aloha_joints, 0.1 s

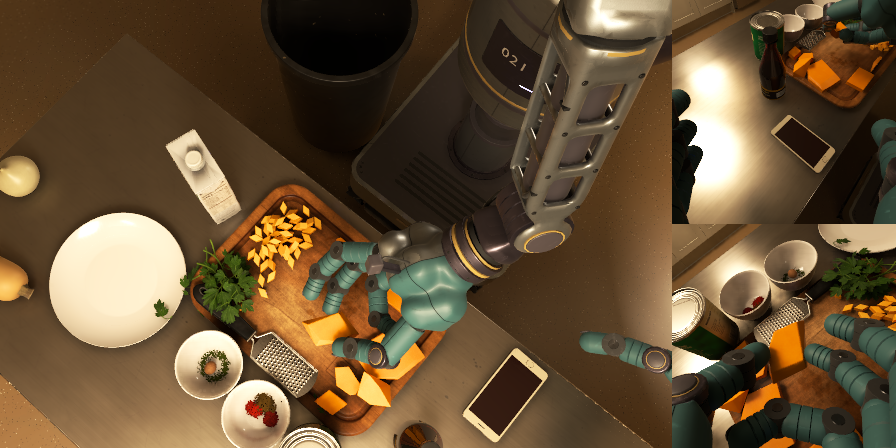R joints -44 61 -14 113 79 -45 83, 724 46 133, 68 -31 -67, -59 -77 -24, 39, tips 0 -31 233, 37 57 235, 0 36 235, -37 -35 156. L joints 44 30 -5 111 59 55 -58, 611 419 214, 53 -64 -55, -77 -64 1, 202, tips 0 120 232, 37 -117 234, 0 -117 234, -37 -117 234. Torso joints 243. Camera 802 92 1109, -19 -15 -97, -63 77 1
[0.774, 0.521, -0.084, 1.931, 1.033, 0.957, -1.004, 1.00, 0.000, 0.120, 0.232, 0.037, -0.117, 0.234, 0.000, -0.117, 0.234, -0.037, -0.117, 0.234, -0.774, 1.069, -0.245, 1.964, 1.371, -0.786, 1.444, 0.19, 0.000, -0.031, 0.233, 0.037, 0.057, 0.235, 0.000, 0.036, 0.235, -0.037, -0.035, 0.156, 0.243]

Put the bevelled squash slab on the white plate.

[0.775, 0.523, -0.084, 1.930, 1.034, 0.956, -1.007, 1.00, 0.000, 0.120, 0.232, 0.037, -0.117, 0.234, 0.000, -0.117, 0.234, -0.037, -0.117, 0.234, -0.722, 1.045, -0.295, 1.946, 1.386, -0.741, 1.363, 0.12, 0.000, -0.025, 0.232, 0.037, 0.058, 0.235, 0.000, 0.026, 0.233, -0.037, -0.034, 0.156, 0.245]
